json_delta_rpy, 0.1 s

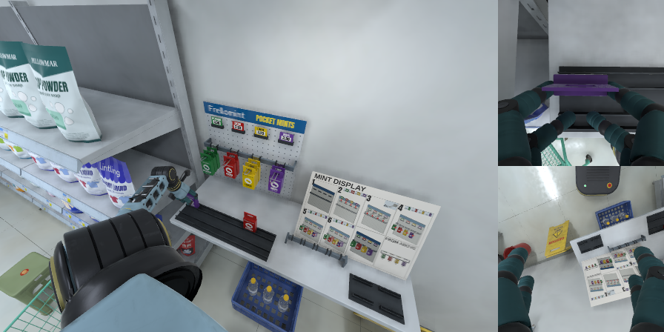R 375 -169 592, 0 0 -100, 0 100 0, 112, tips 19 -66 131, 19 66 131, -19 66 131, -19 -66 131. L 309 666 86, 29 11 -95, 34 -94 0, 50, tips 19 32 131, 19 -34 131, -19 -14 127, -19 14 127. Base. Head 45 40. Camera 112 62 763, 54 54 -64, 71 -71 0

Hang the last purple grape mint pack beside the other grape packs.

{"left": {"position": {"x": 0.2, "y": 0.2, "z": 18.1}, "grip": 0.31, "thumb": {"thumb_x": 0.0, "thumb_y": 1.1, "thumb_z": 0.8}, "index": {"index_x": 0.0, "index_y": -3.3, "index_z": 1.5}, "middle": {"middle_x": 0.0, "middle_y": -3.7, "middle_z": 1.6}, "ring": {"ring_x": 0.0, "ring_y": 3.7, "ring_z": 1.6}}}
